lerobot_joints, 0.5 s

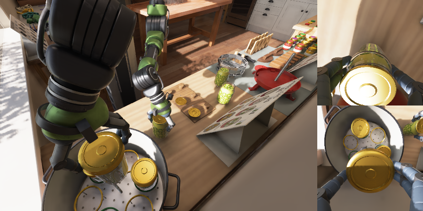R joints 6 28 96 -42 -110 -120, 600 -345 355, -1 1 -100, -8 100 1, 83, tips 0 -51 145, 12 50 147, -12 49 146. L joints -45 13 74 -36 -67 -115, 481 -91 99, 0 0 -100, 98 21 0, 69, tips 0 43 145, 12 -43 146, -12 -44 146. Torso joints 792. Base. Camera 787 -332 641, -54 41 -73, 62 79 -2
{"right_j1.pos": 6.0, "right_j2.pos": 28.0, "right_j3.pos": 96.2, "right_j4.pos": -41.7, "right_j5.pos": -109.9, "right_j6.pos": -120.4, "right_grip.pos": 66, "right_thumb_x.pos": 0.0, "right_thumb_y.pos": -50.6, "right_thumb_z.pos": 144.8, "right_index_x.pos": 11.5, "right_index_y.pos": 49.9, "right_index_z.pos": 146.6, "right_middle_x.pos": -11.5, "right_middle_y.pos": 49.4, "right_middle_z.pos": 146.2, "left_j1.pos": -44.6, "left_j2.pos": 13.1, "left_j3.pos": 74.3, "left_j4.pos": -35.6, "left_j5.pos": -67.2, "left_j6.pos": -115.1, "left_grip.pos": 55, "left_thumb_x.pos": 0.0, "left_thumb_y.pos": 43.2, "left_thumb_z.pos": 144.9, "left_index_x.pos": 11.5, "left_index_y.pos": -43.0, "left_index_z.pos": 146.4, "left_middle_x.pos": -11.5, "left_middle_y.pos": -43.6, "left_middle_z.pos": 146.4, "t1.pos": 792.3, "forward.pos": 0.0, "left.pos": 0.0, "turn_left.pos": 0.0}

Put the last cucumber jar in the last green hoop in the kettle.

{"right_j1.pos": 14.3, "right_j2.pos": 36.3, "right_j3.pos": 69.0, "right_j4.pos": -40.2, "right_j5.pos": -97.8, "right_j6.pos": -104.0, "right_grip.pos": 54, "right_thumb_x.pos": 0.0, "right_thumb_y.pos": -16.4, "right_thumb_z.pos": 140.2, "right_index_x.pos": 11.5, "right_index_y.pos": 21.6, "right_index_z.pos": 143.3, "right_middle_x.pos": -11.5, "right_middle_y.pos": 22.2, "right_middle_z.pos": 143.4, "left_j1.pos": -44.6, "left_j2.pos": 13.4, "left_j3.pos": 71.2, "left_j4.pos": -36.3, "left_j5.pos": -64.7, "left_j6.pos": -113.1, "left_grip.pos": 44, "left_thumb_x.pos": 0.0, "left_thumb_y.pos": 10.6, "left_thumb_z.pos": 137.1, "left_index_x.pos": 11.5, "left_index_y.pos": -17.2, "left_index_z.pos": 141.5, "left_middle_x.pos": -11.5, "left_middle_y.pos": -15.8, "left_middle_z.pos": 141.5, "t1.pos": 792.7, "forward.pos": 0.1, "left.pos": 0.0, "turn_left.pos": 0.0}
